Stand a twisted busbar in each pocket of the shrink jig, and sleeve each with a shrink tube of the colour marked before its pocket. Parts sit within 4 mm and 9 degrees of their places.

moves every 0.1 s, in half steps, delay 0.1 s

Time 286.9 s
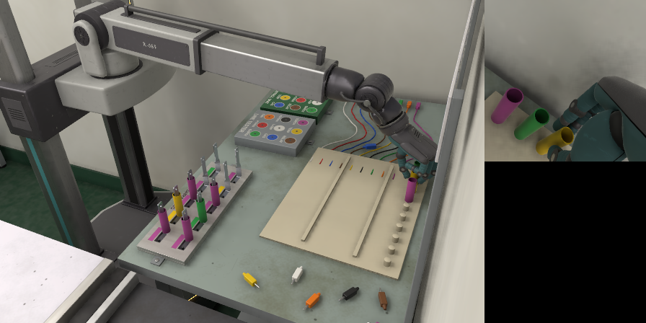C535 R589667463500600500589500454015t515530622i524560622m506560623r492531578l482532570e541614484

hold
Rt500505499i500501500m500499499r500500499
Rt501511497i499497499m500499498r500499496l501500498
Rt500509498i499498500l502499496
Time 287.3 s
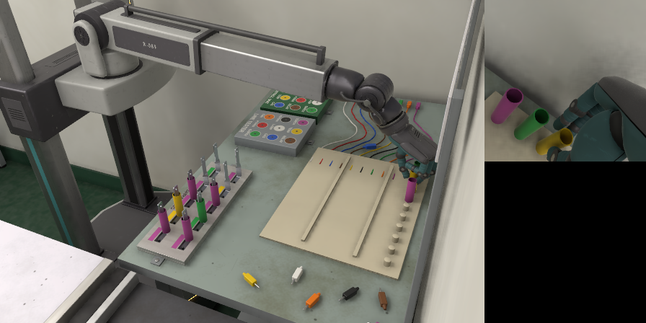C535 R589667462500600500589500454014t515531622i524562623m507558623r492531578l482532570e541614484

R500498500t500505499i500498500m499496499r500499496
R500486500t500505498i500497499m499495498r500499496l501499496
R497470500t500506498i500496499r500499496l501500497
R490450503t500507498m500495498r500499496l501500497
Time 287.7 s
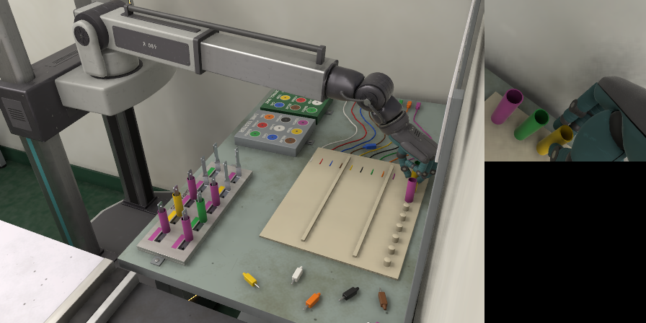C535 R589664463500600500589500454012t515533622i524561622m506558623r492530573l483530564e540611484

R478438509r500499496l501500497
R463430512r500499496l501500497
R448432513501500498500r500499496l501500497
R430442502505500496500t500508497i499496499r500499496
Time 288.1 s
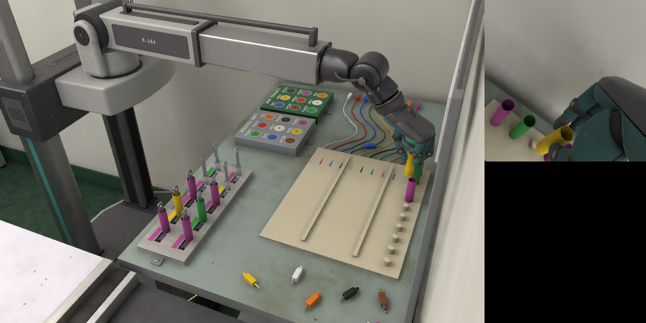C535 R581649465501600500589500454012t515533622i524561622m506558623r492529568l483530560e532599487

R415458493508500496500t500509497m500495498r500500496l501500498
R406470484510500497500t500510496i499495499m500494497l500501498
R402478481512498497500t500511497r499500497
R398480478511498496500r499500497
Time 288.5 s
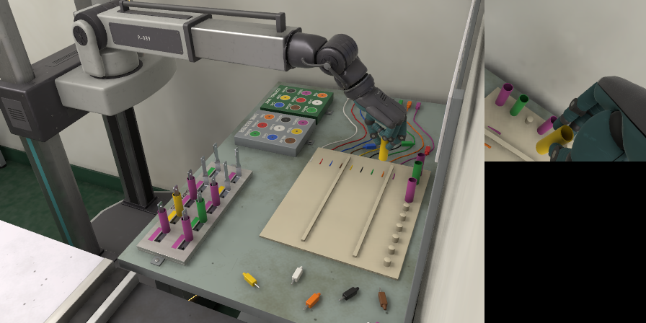C535 R564642463503600506589500454011t515533621i524561623m507558623r492529565l483531558e512593483

R397482477511500496500
R398484478511500496500
R398484478512500497500
R398486478512500497500
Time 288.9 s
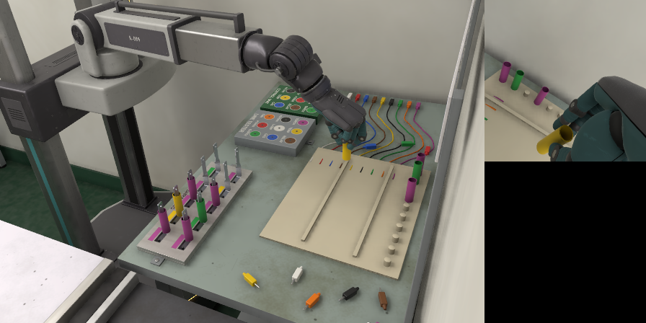C535 R541638459508599514589500455011t515533622i524561623m507558623r492528564l482531557e490590477

R398490478511498496500
R397496480511498496500
R397500480512500497500
R398502478512500497500
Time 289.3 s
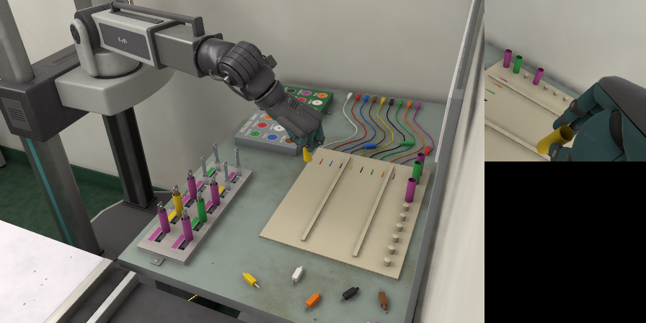C535 R516636455512596524589500455011t515533622i524561623m507558623r492528564l482531557e468590471

R398502478511498496500
R400502477511498496500
R406500479511500496500
R420500482510500497500
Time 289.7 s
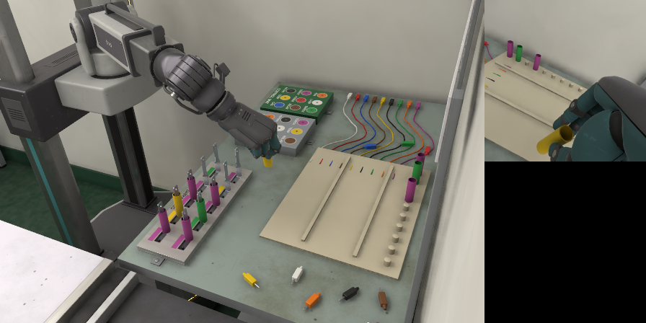C535 R494636450516594531589500455011t515533622i524561623m507558623r492528564l482531557e448592466

R435502486508500499500
R457502490
R476502495503500500500t499506497i499496499m499496498
R492502497t499506498
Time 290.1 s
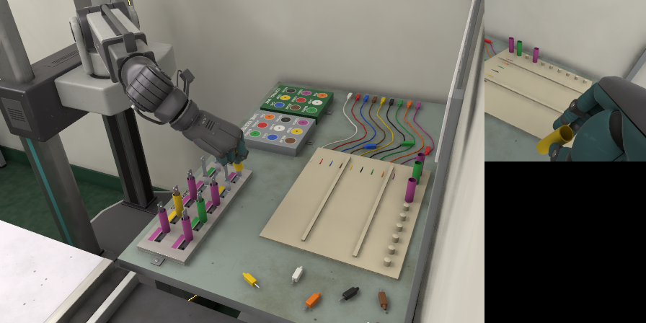C535 R483636448518592535589500455011t515533622i524561623m506558623r492528564l482531557e438593463

Rm500496499r500501499
R501500498t500508498i499497500
hold
hold
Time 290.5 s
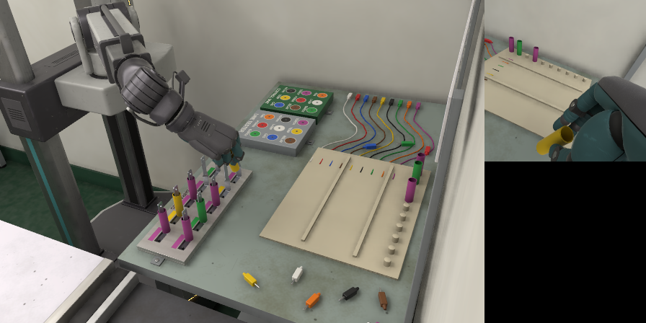C535 R483636448517592535589500455012t514533622i523561623m507558623r492529564l483531557e438593463

hold
R503500500
R504502501
hold
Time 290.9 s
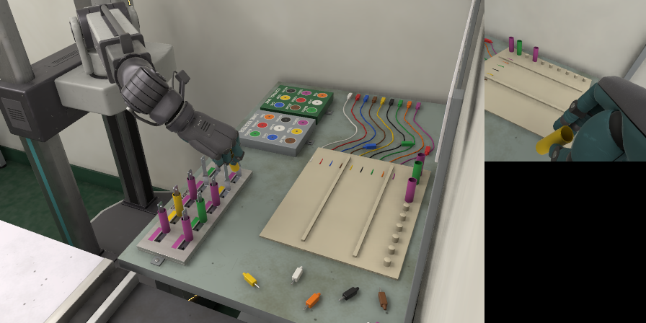C535 R483636448517592535589500455012t514533622i523561623m507558623r492529564l483531557e438593463

hold
hold
B497502500
B487509500
B475518500
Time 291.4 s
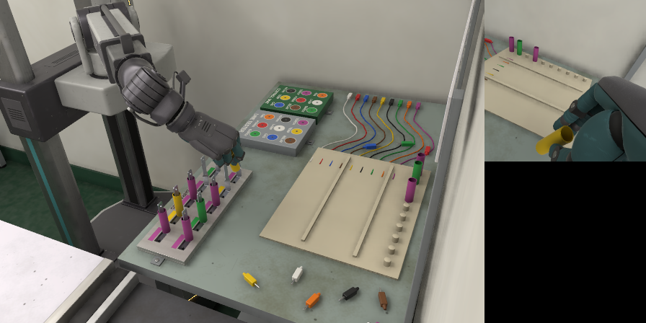C535 R483637450517592535589501455012t514533622i523561623m507558623r492529564l483531557e437593465

B469524500
B470523500
B477516499
B490507499
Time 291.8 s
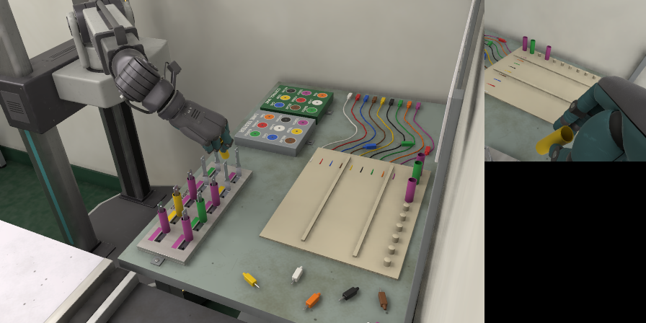C535 R476636464517592535589500455012t514533622i523561623m507558623r492529564l483531557e430593479

R503504492502500501500
hold
hold
Rt501507498m499495498l501500501
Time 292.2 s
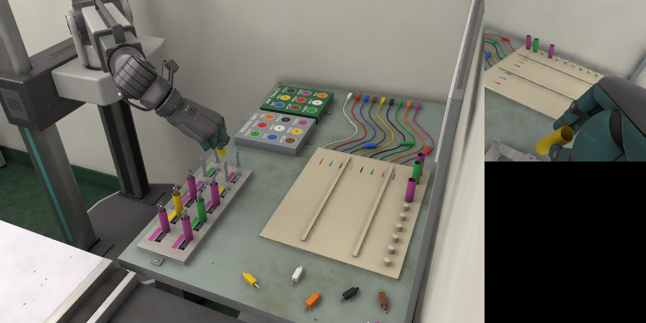C535 R475636464517592535589501455012t514533622i523561623m507558623r492529564l483531557e430593479

hold
hold
hold
R503508500
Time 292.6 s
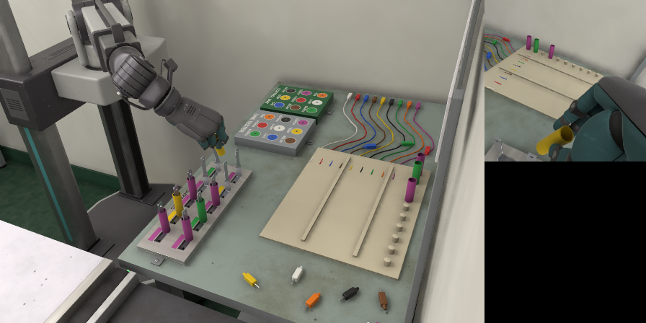C535 R475636465517592535589501455012t515533622i523561623m506558623r492529564l483531557e430593479

R502518501501500498500
R500522500
R500520500501500498500
R501512498
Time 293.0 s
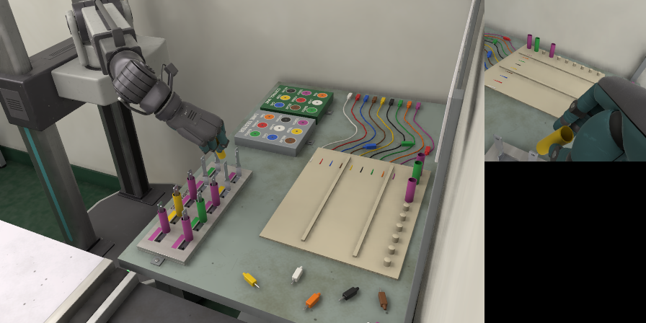C535 R475640465518592536589500455012t515533622i523561623m506558623r492529564l483531557e429596479

R501506498
R500504500
R502504501
hold
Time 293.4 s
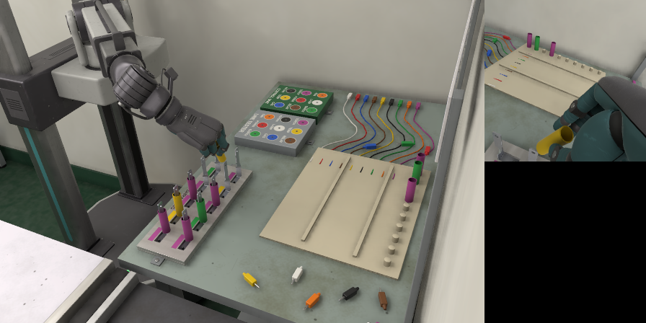C535 R475641465518591536589500455012t515533622i523561623m506558623r492529564l483531557e429597479

hold
hold
R503508502503500500500
R504516505504500498500
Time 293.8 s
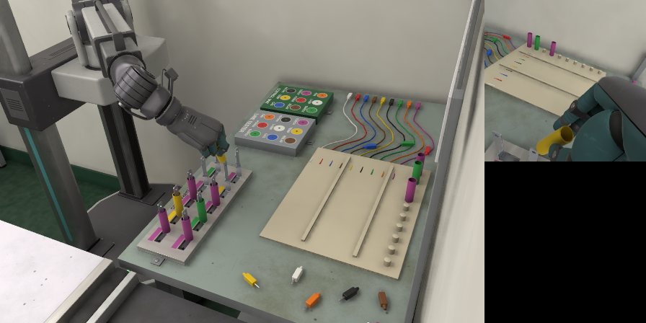C535 R475642465518591537589500455012t515533622i523561623m506558623r492529564l483531557e429598479

R503518502
R503514502
R504510505
R506504509
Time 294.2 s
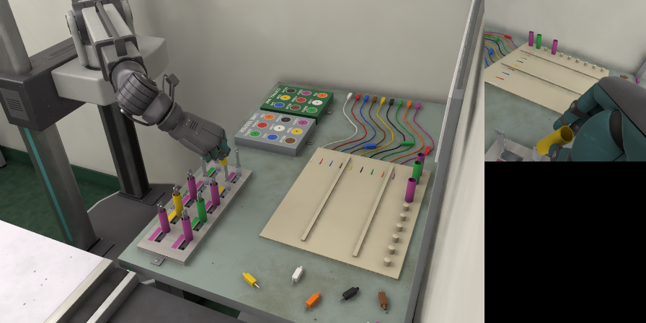C535 R475645467519591538589500455012t515533622i523561623m506558623r492529564l483531557e429601480

R507500510499500502500
R509500512495500504500
R510500513484500508500t499507498i500497499m500496498
R511498516473500512500
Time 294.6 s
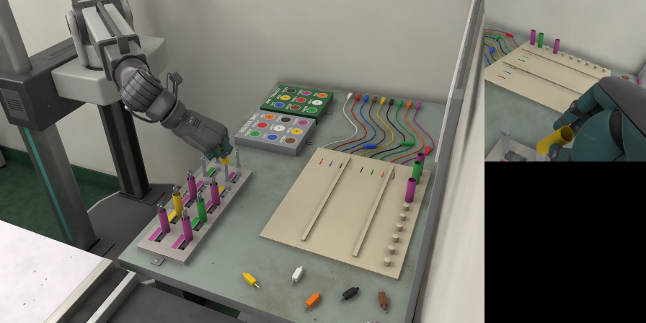C535 R477645469516593533589500455012t515533622i523561623m506558623r492529564l483531557e432600484

R508498516469500514500
R506502515472500514500
R506504509484500508500
hold
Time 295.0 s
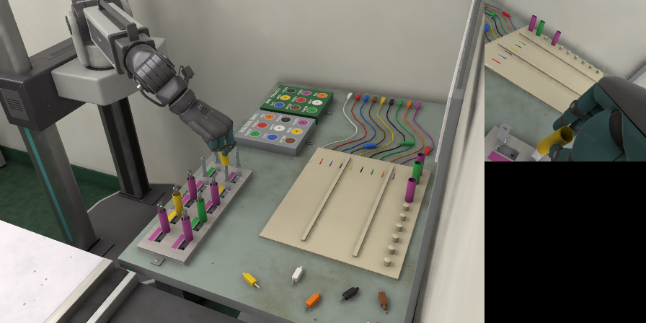C535 R478646471508599514589499455012t514532622i524560622m506558623r492529564l483531557e435597495

hold
R501500498500500500500
R501502498499500502500
R503508502492500504500
R504518505488500506500
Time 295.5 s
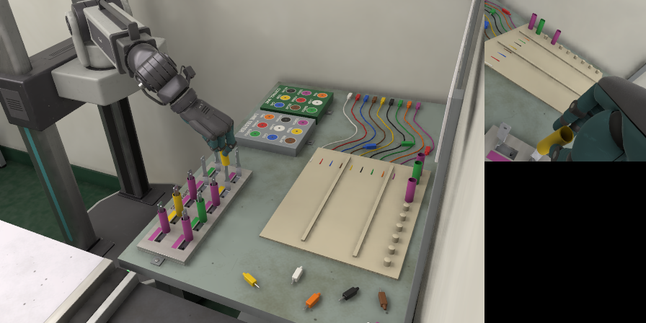C535 R478646471507599513589499455012t514532622i524560622m506558623r492529564l483531557e436598496

R504530505487500508500
R503540502488500506500
R504546501
R503548500496500502500
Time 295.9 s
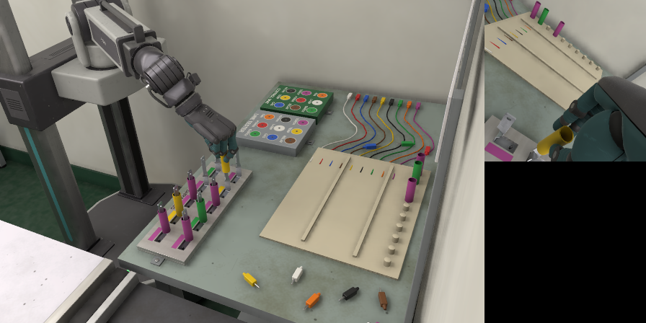C535 R478653472503600504589499455012t514532622i524560622m506558623r492529564l483531557e437604500

R501546498
R501542498500500500500
R500532500
R500518500
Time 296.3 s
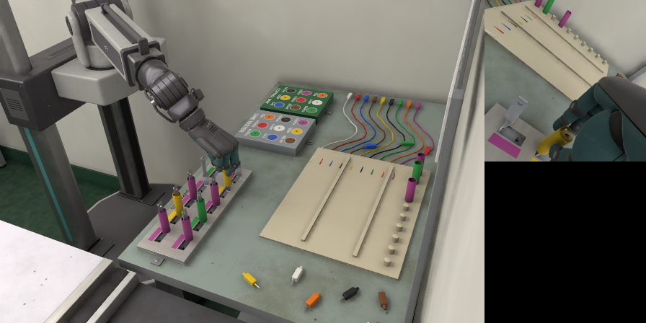C535 R478663472502600503589499455012t514532622i524560622m506558623r492529564l483531557e437611500

R501508498
hold
hold
R502500501
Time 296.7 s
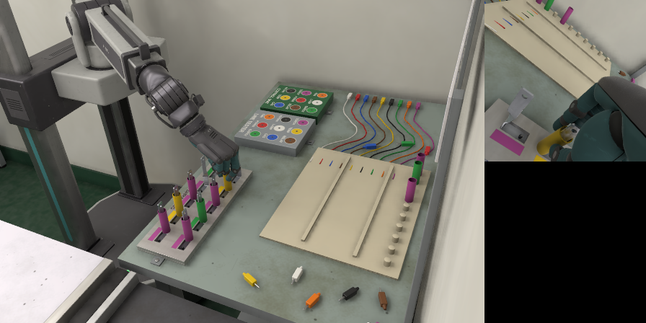C535 R478664472502600503589499455012t514532622i524560622m506558623r492529564l483531557e437612500

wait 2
R501502498t501504499i500499500m500498499
Rt500499500i500499500m500499500r500500499l500500499
Ri500501500m500501500r500500499l500500499
R501498498r499500500l500500501
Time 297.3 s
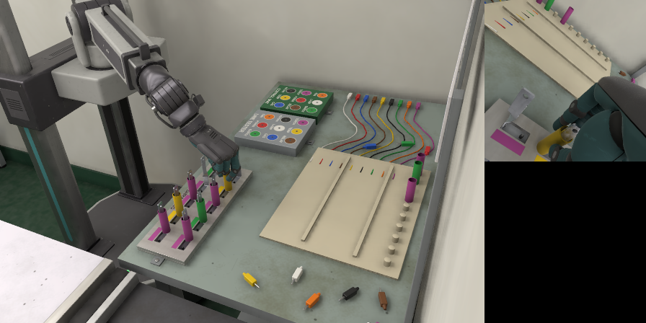C535 R478665472502600503589499455014t514531622i524561623m506558623r492529564l482531556e437612500

R501494498t500499500i500502501m500501500r500500501l500500501
R501486498m500502500
R502466501t500495500i500505501m500506500l501500501
R504446501t500493500i500508500m500510500r500501506l501500505
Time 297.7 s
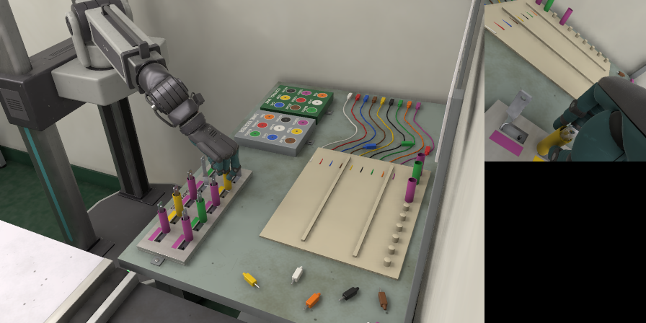C535 R478662472502600503589499455017t514530622i524563623m506560623r492529565l482531557e437608500

R522440497i500507500m500509500r499501507l500500509
R542448494t501497500i500504500m500506500r499500504l500500505
R569466492i500502499r499501503l500500505
R588484489499500502500r500501503l500500505
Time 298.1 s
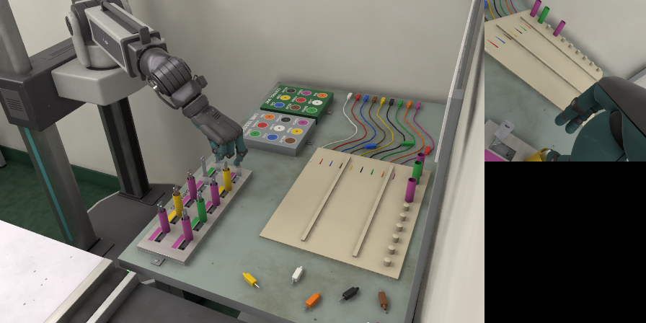C535 R487650471502600503589500455032t515524622i524570623m506571623r491530572l482531564e445600499

R598494489r500501503
R601498489498502499500r500501503
R601498489498502499500r500501503l501501502
R603498490r500500502
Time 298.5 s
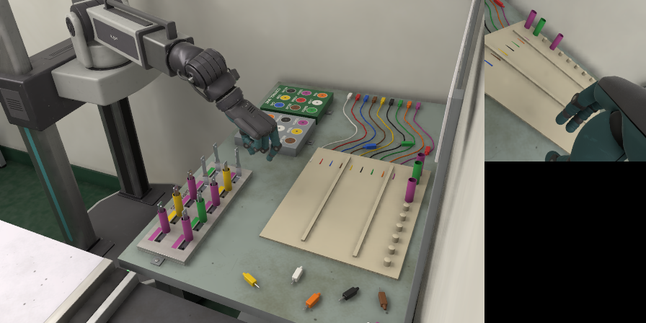C535 R508649469501600502589500455033t515523622i524571623m506571623r492531577l482531568e465599495

R603500490497500500500l500501502
R601500489
R601500489
R601500489l500501501
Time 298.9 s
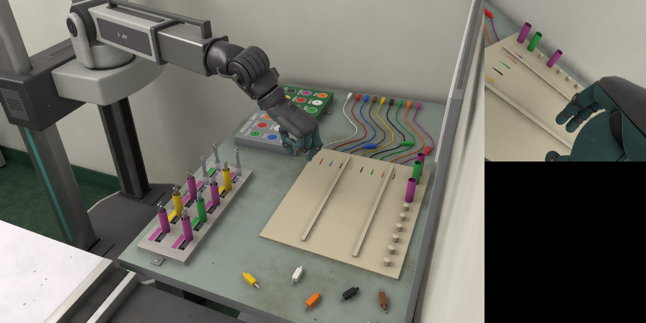C535 R528649467500600501589500455033t515523622i524571623m506571623r492531578l482532570e486598491

R600506490498502499500
R598510489
R598514489
R593516490
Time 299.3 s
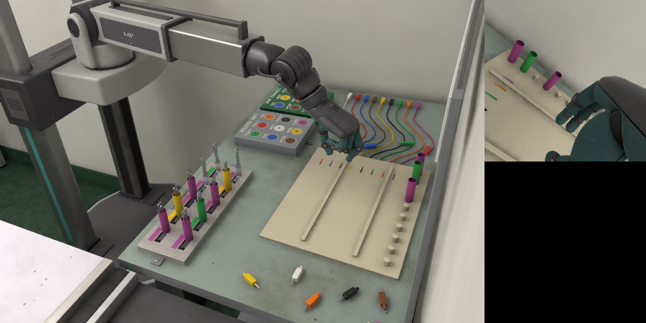C535 R550650464500600501589500454033t515523622i524571623m506571623r492531578l482532570e507600488

R579514492498500499500
R560512493
R541508496
R522504497500500500500
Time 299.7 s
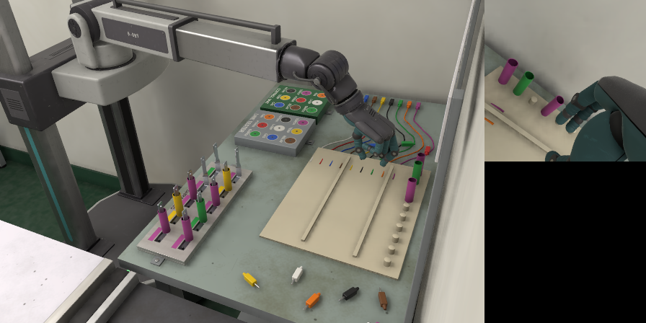C535 R567653463500600500589500454033t515523622i524571623m506571623r492531578l481532570e520602486

R510500497
hold
hold
R500500500
hold
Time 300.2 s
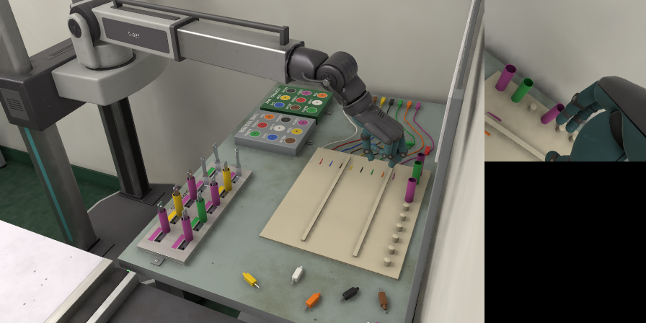C535 R568653463500600500589500454033t515523622i524571623m506571623r492531578l481532570e521602486

hold
R498500499
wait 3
B504500500
B516500500
R501502498 B530500500
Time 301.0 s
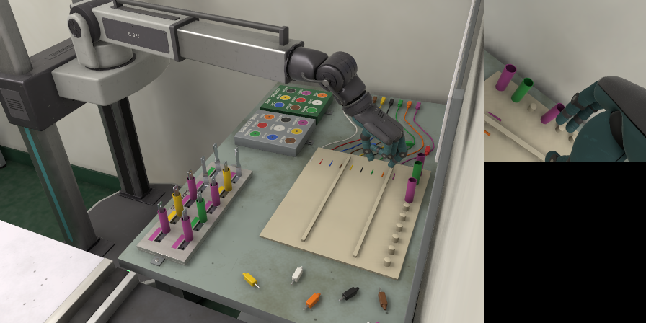C535 R570652462501600500589500454033t515523622i524571623m506571623r492531578l481532570e524602485

B538501500
B537501500
B527500500
B512500500
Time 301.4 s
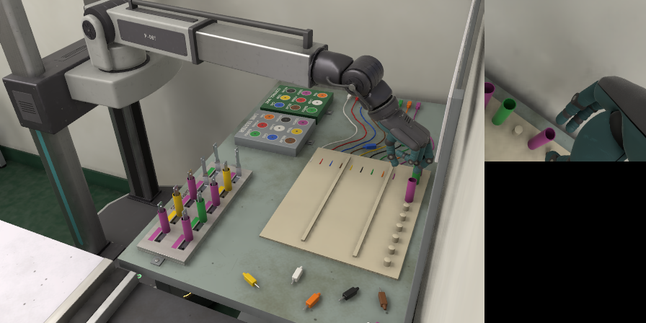C535 R584654455500600501589500454033t515523622i524571623m506571623r492531578l481532570e537602478

hold
hold
hold
hold
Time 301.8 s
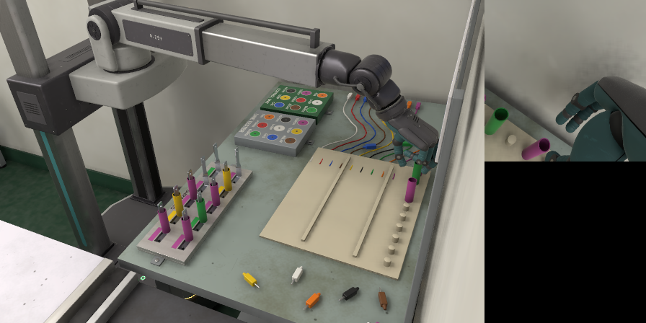C535 R584653455500600500589500454033t515523622i524571623m506571623r492531578l481532570e537602478

hold
hold
hold
R501520498
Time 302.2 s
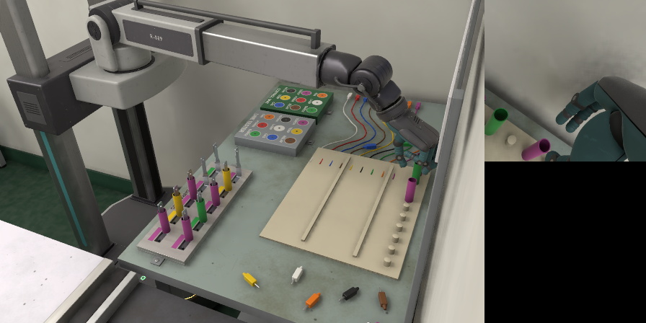C535 R584653455500600500589500454033t515523622i524571623m506571623r492531578l481532570e537602478

R501540498
R501550498
R501550498
R501542498
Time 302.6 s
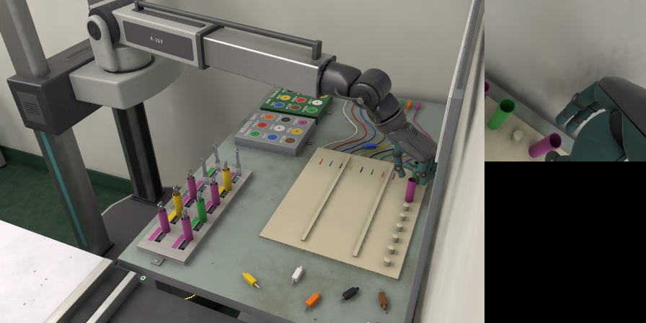C535 R585664454500600500589500454033t515523622i524571623m506571623r492531578l481532570e538611478

R500530500
R500514500
R500502500
hold
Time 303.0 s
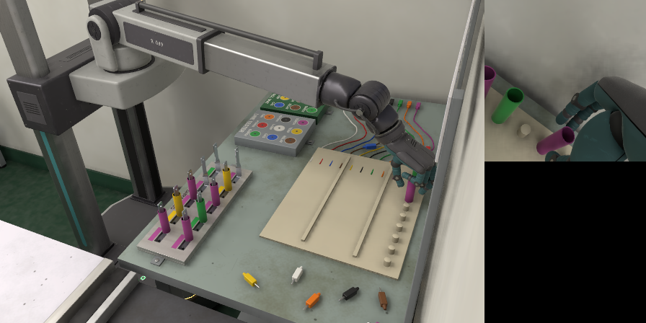C535 R584667455500600500589500454033t515523622i524571623m506571623r492531578l481532570e538614478

hold
Rt500502500m500498500
Rt500506500i500497500m500494500
hold
Rt500505500i500497500m500494500
Rt500505500i500497500m500494500
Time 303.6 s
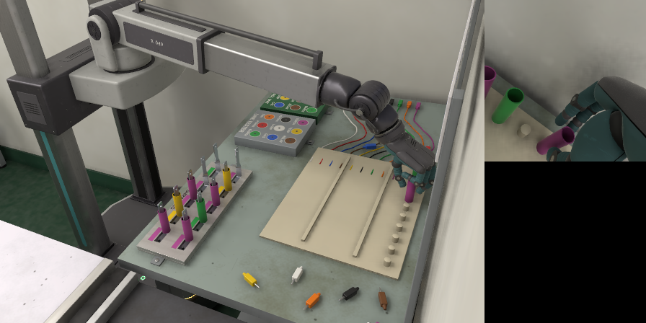C535 R585667455500600500589500454021t515530622i524568623m506564623r492531578l481532570e538614478

Rt500505500i500497500m500494500
Rt500505500i500497501m500494500
Rt500502499i500497500m500494499
Rt500500499i500495499m500499499
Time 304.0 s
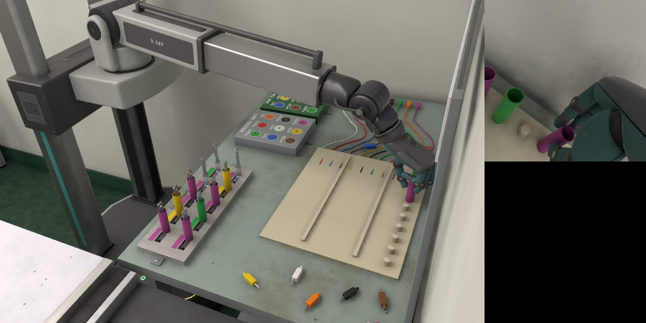C535 R584667455500600500589500454014t516532622i524564623m506559624r492531578l481532570e538614478

Ri500495499
hold
Rt500503499i500502500m500498499
Rt500508498i499500500m500495499r500499498l501500498
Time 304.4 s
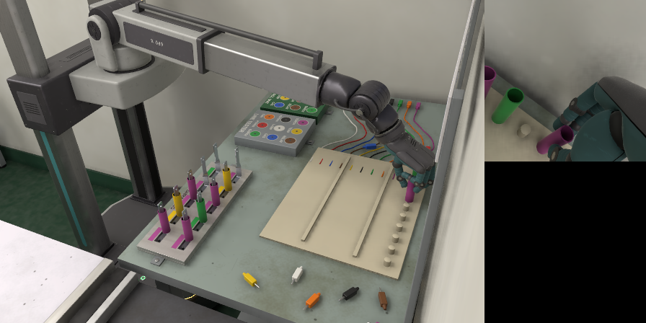C535 R585667455500600500589500454014t515532622i524563622m506559623r492531578l482532570e538614478

Rt501512496i499497499m500493498r500499496l502499496
R500498500t501510497m500495498r500499496
R500486500t500509497m500494497r500499496l502499496
R500470500t500507498m500495498r500499496l501499496
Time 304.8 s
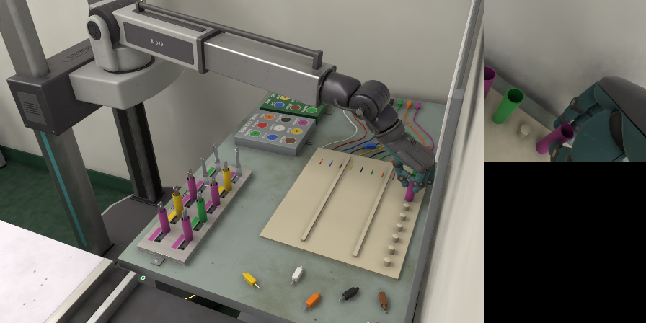C535 R585666455500600500589500454011t516534621i524562622m506558623r492530574l483531566e538613478

R492454504m500496498r500499496l501499496
R481444508t500507498r500499496l501500496
R468434513i499497500r500499496l501500497
R454432515r500499496l501500497
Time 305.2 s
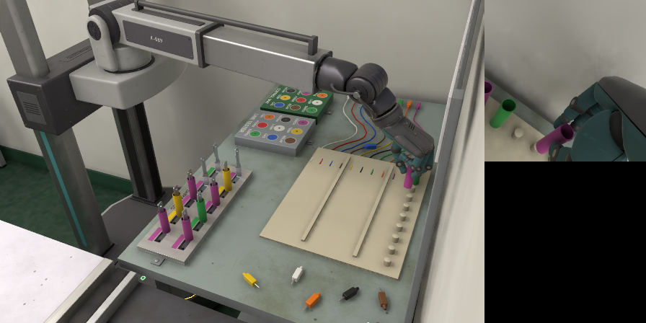C535 R581654457500600500589500454011t516534621i524562623m506558623r492529570l484530561e534603480

R439440511504498498500r500499496l500500498
R424454508508498496500t500509497i500496499m500495498r500500496
R413464502511500496500t500510497i500496499m499494498l500501499
R406474499514500495500t500511497i499495499r500500497l500501499
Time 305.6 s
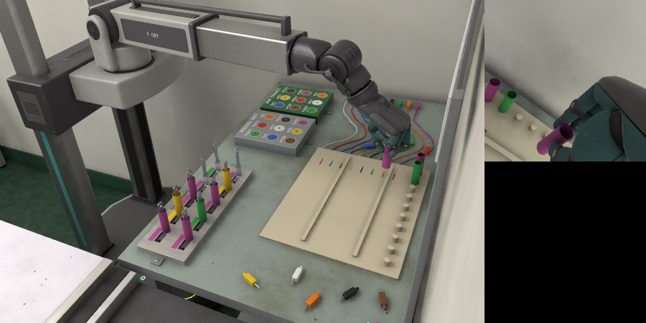C535 R565643459503600505589499454011t516534622i524562623m506558623r492528566l483531558e517594481

R402478497514500495500r500500497
R402478497514500495500
R402480497514498495500r500501498
R402484497514498495500
